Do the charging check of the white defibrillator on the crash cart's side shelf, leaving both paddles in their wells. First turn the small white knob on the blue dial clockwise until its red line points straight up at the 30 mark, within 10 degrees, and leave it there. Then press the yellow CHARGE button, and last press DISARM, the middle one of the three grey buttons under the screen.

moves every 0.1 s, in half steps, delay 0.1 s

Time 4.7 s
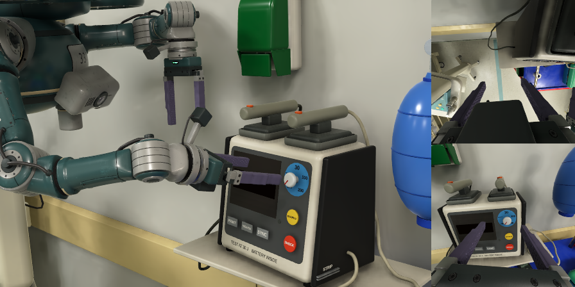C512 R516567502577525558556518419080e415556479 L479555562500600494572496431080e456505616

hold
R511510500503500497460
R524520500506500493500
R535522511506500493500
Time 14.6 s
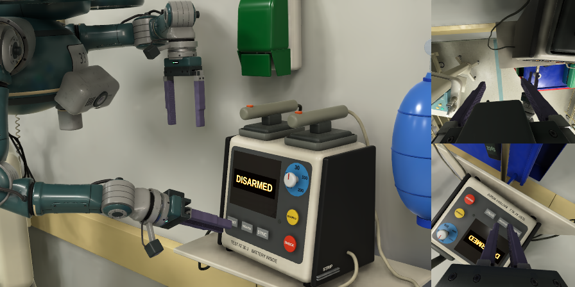C512 R495600522581542541442549565027e392565494 L479555562500600494572496431080e456505616

R451480471501498497540
R464484478499498498540
R477490486500500500535
R489496494
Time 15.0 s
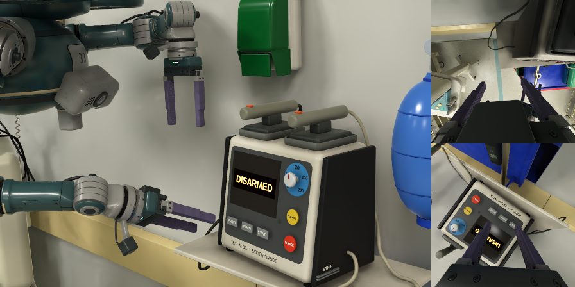C512 R487596517581541541442549565063e383563490 L479555562500600494572496431080e456505616

hold
hold
hold
hold
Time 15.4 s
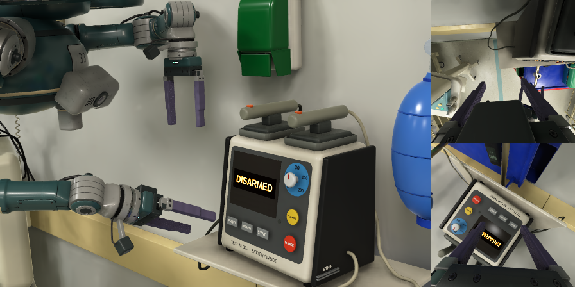C512 R486596517581541541442549565080e383562489 L479555562500600494572496431080e456505616

hold
hold
hold
hold
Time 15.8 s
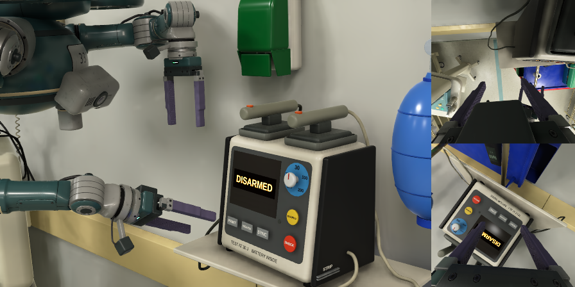C512 R486596517581541541442549565080e383562489 L479555562500600494572496431080e456505616

hold
hold
hold
hold
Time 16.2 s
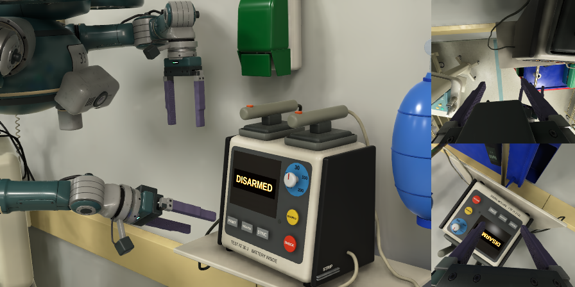C512 R486596517581541541442549565080e383562489 L479555562500600494572496431080e456505616

done
